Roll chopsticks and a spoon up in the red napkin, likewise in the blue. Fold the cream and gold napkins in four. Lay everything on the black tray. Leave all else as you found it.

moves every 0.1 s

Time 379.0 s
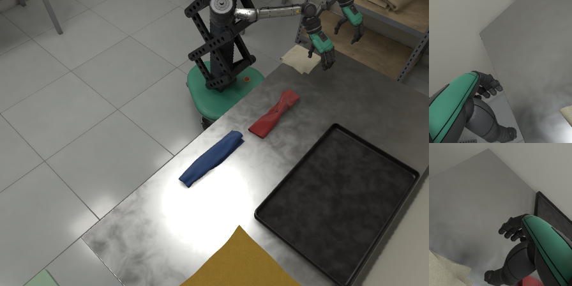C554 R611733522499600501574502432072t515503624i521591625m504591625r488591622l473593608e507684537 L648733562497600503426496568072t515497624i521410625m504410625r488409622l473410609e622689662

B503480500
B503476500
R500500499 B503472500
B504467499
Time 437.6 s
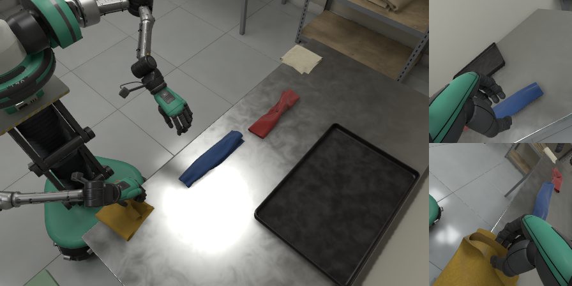C554 R429751371496600493557508582022t515528624i521565625m504565625r487566622l472568610e338688347 L470717421513599489428517567033t515477624i521429625m504429625r487429622l472427610e434666527

R505500506506500496500t500494500i500506500m500506500r500506500l500506500
R506500506505500497500t500498500i500502500m500502500r500502500l500502500
R507500507504500497500t500494500i500506500m500506500r500506500l500506500
R507499508504500497500t500499500i500501500m500501500r500501500l500501500
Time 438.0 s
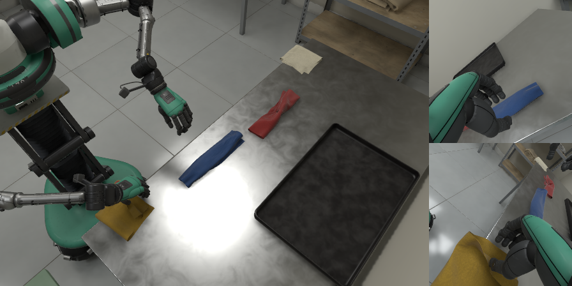C554 R432751374501600501557499582032t515524625i521570625m504570625r487571622l472573610e338691349 L470717421513599489428517567033t515477624i521429625m504429625r487429622l472427610e434666527

R507499508504500498500t500495500i500505500m500505500r500505500l500505500
R507499509503500498500t500498500i500502500m500502500r500502500l500502500
R508499510502500498500t500496500i500504500m500504500r500504500l500504499
R508499508502500498500
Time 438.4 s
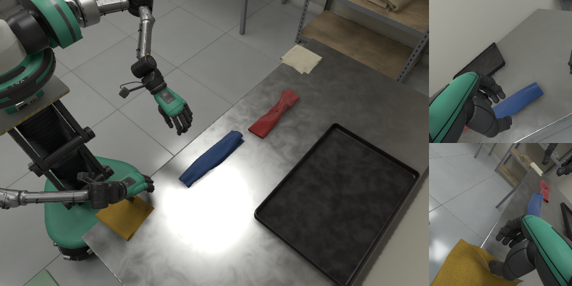C554 R435751378503600505557494582039t515520625i521574625m504574625r487574622l472576609e340692351 L470717421513599489428517567033t515477624i521429625m504429625r487429622l472427610e434666527

R505499505l500502500
hold
R500500500
hold
R500498500500501500500t500498500i500502500m500502500r500502500l500501500
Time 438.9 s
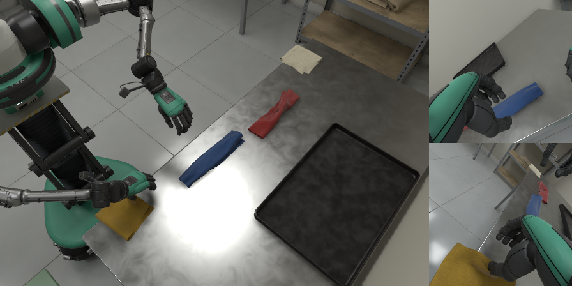C554 R436751379504600506557493582041t515519625i521575625m504575625r487576622l472578609e341692352 L470717421513599489428517567033t515477624i521429625m504429625r487429622l472427610e434666527

R501492501501504499500
R501486502502507499500l500502500e493496492
R501485502503509498500t501498500i500501500m500501500r500501500e490496490
R500486501503510497500t501498500i500502500m500502500r500502500l500502500
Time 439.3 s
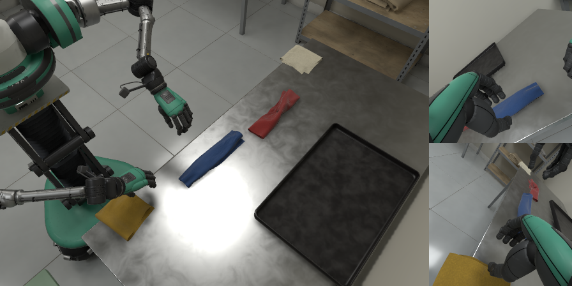C554 R437745380507599508565489575045t515517625i521577625m504577625r487578622l472580609e338691349 L470717421513599489428517567033t515477624i521429625m504429625r487429622l472427610e434666527

R498489500503511497500t500497500i500503500m500503500r500503500l501503500
R496491499502512497500i500502500m500502500r500502500l501502500
R493492498502514496500t500497500i500503500m500503500r500503500l500503500
R491492496503515495500
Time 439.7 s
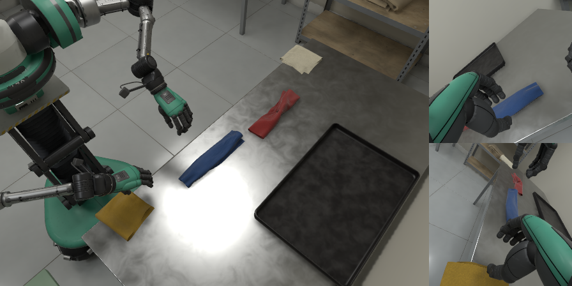C554 R435742379514599509578483560052t515514625i521580625m504581625r487581622l472583609e330692345 L470717421513599489428517567033t515477624i521429625m504429625r487429622l472427610e434666527

R489493495503516494500t500496500i500503500m500503500r500503500l500503500
R488494495503516495500t500498500
R487494494503517495500t500496500i500503500m500503500r500503500l500503500
R487495494503517494500t500498500
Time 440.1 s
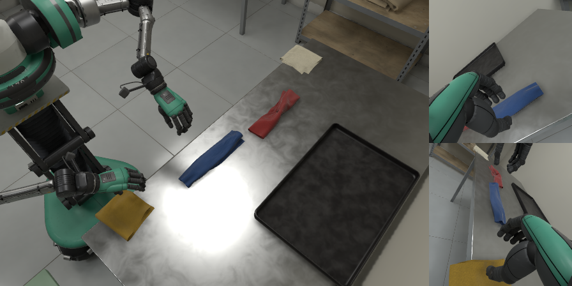C554 R431739377525596509588474538058t515510625i521583625m503584625r487584622l472587609e318693341 L470717421513599489428517567033t515477624i521429625m504429625r487429622l472427610e434666527

R486496495503517494500t500496500i500503500m500503500r500504500l500502500
R486497495503517494500
R488497495502517494500t500496500i500504500m501503500r500503500l500502499
R489499496502517495500r500502500l500502499
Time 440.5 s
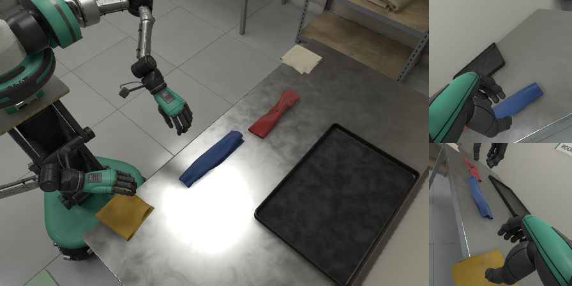C554 R425737374536593505592464514066t515506625i521587625m504587625r487588622l472589609e306699343 L470717421513599489428517567033t515477624i521429625m504429625r487429622l472427610e434666527

R490500496502516495500t500497500i500503500m500503500r500503500l500503499
R490501497501516495500t500497500i500503500m500504500r500503500l500503499
R491502498500516495500r500503500l500503499
R491502498499516494500t500497500i500503500m500503500r500503500
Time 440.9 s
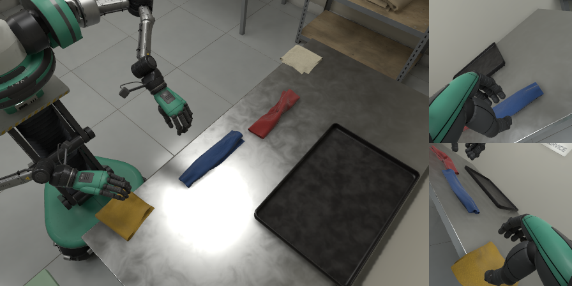C554 R422737373543590497590457491072t515503625i521591625m504591625r487591622l472593608e298709352 L470717421513599489428517567033t515477624i521429625m504429625r487429622l472427610e434666527

R491503499499516494500m500502500l500502499
R491504499498516495500t500497500i500503500m500503500r500503500
R491505499497516495500l500502499
R491505500497516494500t500497500i499503500m500503500r500503500l500503499e491517534
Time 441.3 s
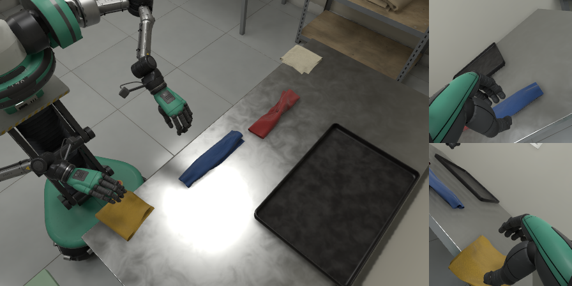C554 R418739372548586484581449472079t515500625i521594626m504594625r487594622l472595607e292718366 L470717421513599489428517567033t515477624i521429625m504429625r487429622l472427610e434666527

R492506500497516495500e493515535
R492506500496516495500t500497500i500503500m500503500r500503500l500502499e495514538
R492507500496516495500
R492508500496516495500t500497500i500502500m500503500r500503500l500502499
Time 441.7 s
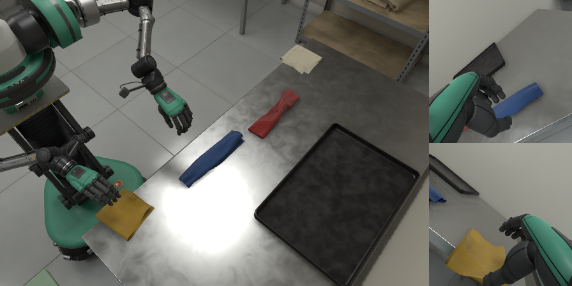C554 R414742371549581469568442456086t515497625i521597625m504597625r487598622l472597606e289724382 L470717421513599489428517567033t515477624i521429625m504429625r487429622l472427610e434666527

R493509501496516495500l501500500
R493509501496515495500i500501500
R496505501497510497500l501500500
hold
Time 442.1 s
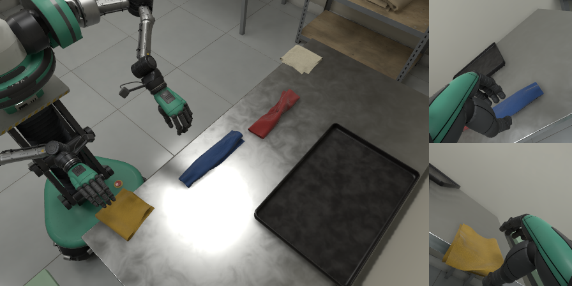C554 R412744371547577457556436448089t514495625i521599625m504599625r487599622l473598605e290727394 L470717421513599489428517567033t515477624i521429625m504429625r487429622l472427610e434666527

R500500500l500501500
hold
R499501500r501500500l499502499
R499508500498500498500t501504501i500498501m500499500l499500500
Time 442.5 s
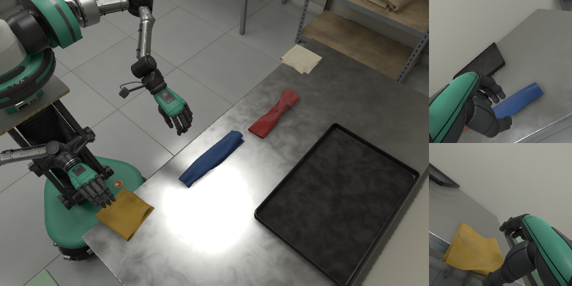C554 R412745371547576456556436448089t515495625i521599625m504599625r488599622l472599605e290727394 L470717421513599489428517567033t515477624i521429625m504429625r487429622l472427610e434666527

R498516500497500497500t501501500i500499500r500499500
R498520500497500497500t500503500i500498500
R499519499497500497500t500499499i500500499
R502519497t500502500i500499500m500499500
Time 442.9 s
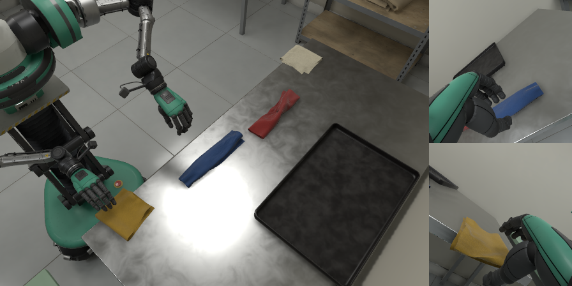C554 R411753371551572453553431451085t515497625i521597625m504598625r487598622l472597606e289726394 L470717421513599489428517567033t515477624i521429625m504429625r487429622l472427610e434666527

R504518496499500498500t500499500i500501500r500499500l500501500
R507515494499500499500
R509511492i500499500r500499500
R510507490t500505500i500497500m500499500
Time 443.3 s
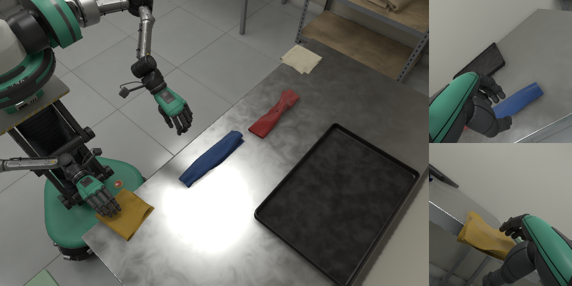C554 R415759368551571452552430452085t515497625i521596626m504597625r487598622l472598606e292727393 L470717421513599489428517567033t515477624i521429625m504429625r487429622l472427610e434666527

R510503490t500501500i500499500m500498500r500499500
R509501492t500503500i500498500r500498500l500499501
R506500494t500510501i500494501m500496500r500496500l500496502
R503499497t500500499i500499500m500499500l500498501
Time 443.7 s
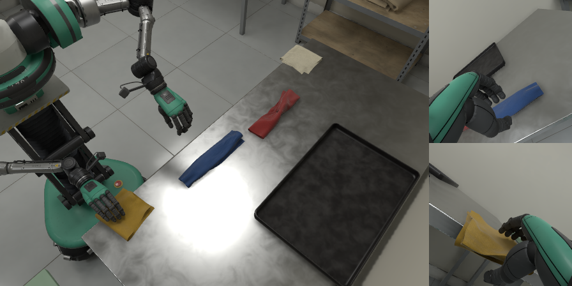C554 R418760365551571452552430452073t515504625i521592626m504594625r487594622l472595607e296727392 L470717421513599489428517567033t515477624i521429625m504429625r487429622l472427610e434666527

Rt500506500i500497500m500497500r500495500l500496502
R499498501t500497499i500501499r500499500l500498501
R498497501t500503500i500497500m500495500r500496500l501496502
R498496502i500496500m500495500r500496500l501496501
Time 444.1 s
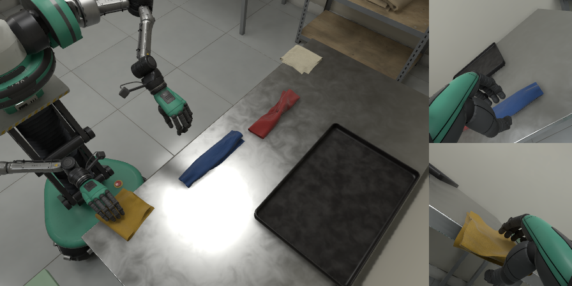C554 R418759365551571452552430452070t515505625i521590626m504590625r487590622l472591608e296727392 L470717421513599489428517567033t515477624i521429625m504429625r487429622l472427610e434666527

R498496502500500499500t500504500i500498500m500499500r500495500l500496501
R498496502t500513500i500494500m500498500r500496500l500497500
R498496502t500502500i500497500m500495500r500497500l500495500
R498496502t500502500i500496500r500495500
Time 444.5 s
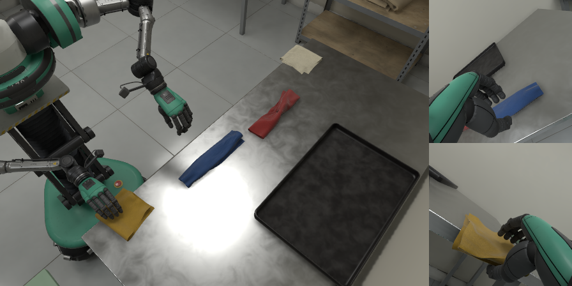C554 R417757366552571452552429452058t515512625i521585626m504585625r487585622l473585609e295727392 L470717421513599489428517567033t515477624i521429625m504429625r487429622l472427610e434666527

R497496502t500502500i500496500m500495500r500495500l500495500
R497496502t500503500i500496500m500495500r500495500
R498497502t500503500i500495500m500495500r500495500l500495500
R498497501t500503500i500495500m500495500r500495500
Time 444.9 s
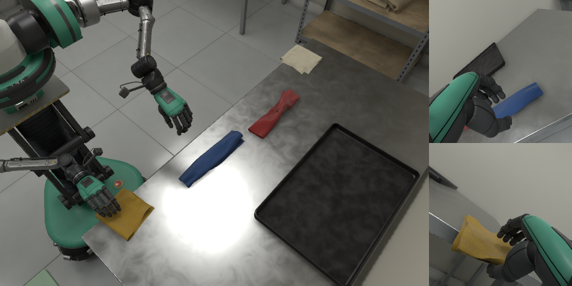C554 R416756367552571452552429452050t515514625i521580626m504579625r487579622l473579609e293727393 L470717421513599489428517567033t515477624i521429625m504429625r487429622l472427610e434666527

R498497501t500503500i500495500m500495500r500495500l500495500
R498497502t500504500i500494500m500495500r500496500e498500497
R498497502t500505500i500494500m500495500r500494500l500495500
R499497502t500505500i500495500m500495500
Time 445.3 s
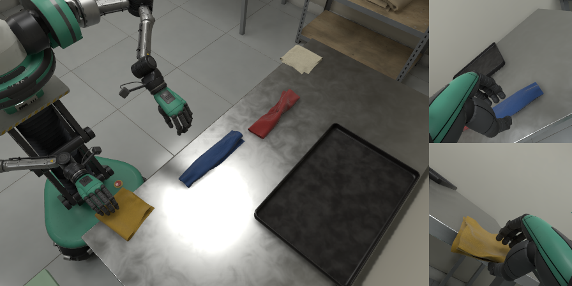C554 R415755367552571452552429452038t515519625i521572626m504573625r488572622l473574609e292727392 L470717421513599489428517567033t515477624i521429625m504429625r487429622l472427610e434666527

R499498502t500505500i500494500m500495500r500495500l500495500
R498499502t500505500m500495500
R498499502t500504499i500497499m500499499r500495500l500495500
R498499501t501514497i500493498m500496499r500494500l500494500
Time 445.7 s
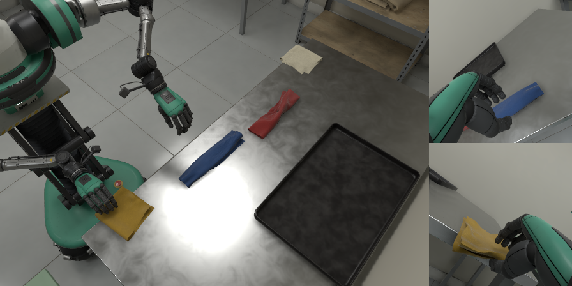C554 R414754368552571452552429452027t515525624i521567625m504568625r488567622l472568609e292727392 L470717421513599489428517567033t515477624i521429625m504429625r487429622l472427610e434666527

R498500501t500505500i500495500m500495500l500496500
R498500501i500498501m500496501l500497500
R498500502t499500501i500498501m500496501r500496500l500496500
R498500502t500503500i500497500m500495500l500497500
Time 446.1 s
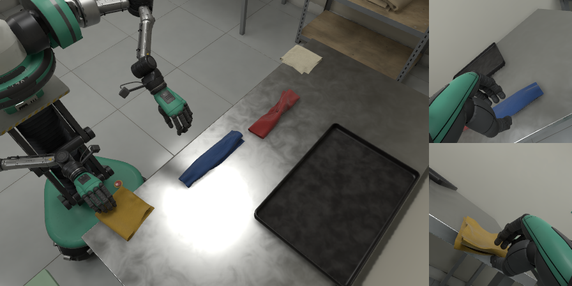C554 R413754369552571452552429452017t515531624i521562626m504563626r488561622l472563609e291727393 L470717421513599489428517567033t515477624i521429625m504429625r487429622l472427610e434666527

Rt500505499i500496499m500498499r500495500l500495500
R499499501t501514496i500492498m500496498r500495500l500495500
R498499501t500503500i500496500m500495500r500495500
Rt499500501i500498501m500497501r500494500l500495500
